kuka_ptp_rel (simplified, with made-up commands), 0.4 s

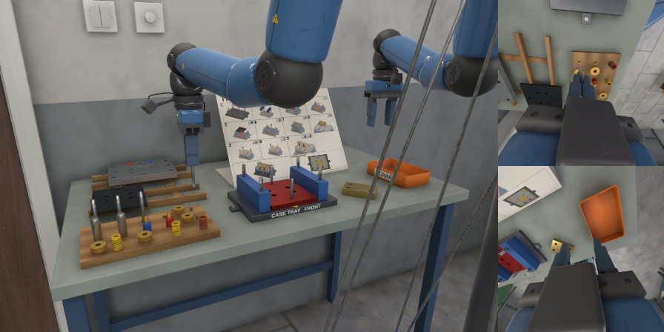R joints 28 -6 114 0 -109 0, 355 -361 186, -1 0 -100, -47 -88 0, 47. L joints -1 8 91 0 -100 -111, 489 208 149, 0 0 -100, -93 37 0, 7. Torso joints 845. Base. Camera -195 578 384, 75 -59 -31, -62 -78 -1

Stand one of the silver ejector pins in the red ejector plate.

L: PTP_REL {A1 -13.09, A2 -1.34, A3 2.11, A4 0.08, A5 -0.71, A6 12.86}
L: GRIP(0.0)
